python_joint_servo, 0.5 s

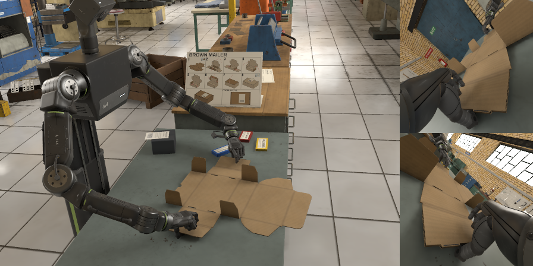R joints 17 40 -39 73 112 -35 -83, 507 -207 9, 22 31 -93, 54 75 37, 29, tips 13 11 90, 13 68 91, 5 37 63, -8 34 56, -18 33 50. L joints 18 40 -28 61 114 -50 -93, 512 279 9, 21 -31 -93, -52 77 -37, 29, tips 12 -11 91, 13 -68 92, 5 -37 62, -8 -33 55, -18 -33 50. Torso joints 829. Base. Camera 1020 -1177 900, -38 82 -43, 92 39 -6
right.servo_j([0.305, 0.704, -0.674, 1.267, 1.953, -0.619, -1.453])
right.gripper.move(0.029)
right.move_thumb(0.013, 0.011, 0.090)
right.move_index(0.013, 0.068, 0.091)
right.move_middle(0.005, 0.037, 0.063)
right.move_ring(-0.008, 0.034, 0.056)
right.move_little(-0.018, 0.033, 0.050)
left.servo_j([0.314, 0.691, -0.491, 1.064, 1.987, -0.870, -1.623])
left.gripper.move(0.029)
left.move_thumb(0.012, -0.011, 0.091)
left.move_index(0.013, -0.068, 0.092)
left.move_middle(0.005, -0.037, 0.062)
left.move_ring(-0.008, -0.033, 0.055)
left.move_little(-0.018, -0.033, 0.050)
torso.move(0.829)
base.move(0.000, 0.000, 0.000)

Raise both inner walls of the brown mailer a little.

right.servo_j([0.380, 0.841, -0.808, 1.514, 1.842, -0.502, -1.145])
right.move_middle(0.005, 0.037, 0.062)
left.servo_j([0.287, 0.812, -0.530, 1.357, 1.920, -0.771, -1.361])
left.move_thumb(0.013, -0.011, 0.091)
left.move_ring(-0.008, -0.034, 0.055)
left.move_little(-0.018, -0.033, 0.049)
